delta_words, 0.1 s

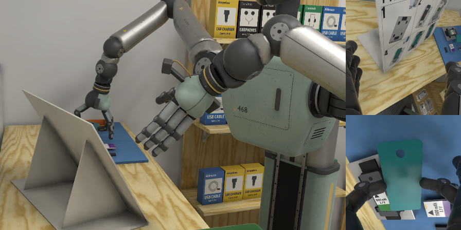R -279 430 1526, -24 97 9, 97 24 7, 45, tips 0 -33 129, 23 78 145, 0 30 131, -23 78 145. L -24 224 882, -68 63 38, 11 -43 90, 126, tips 0 76 145, 23 -74 147, 0 -74 147, -23 -74 147. Base. Camera 493, 1 23 97, 100 -5 0

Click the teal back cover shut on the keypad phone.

R left 30 up 2 near 28 ccw 7 tipright 4 close 15t500506498i500500500m500489496r500500500 L left 1 B500500500
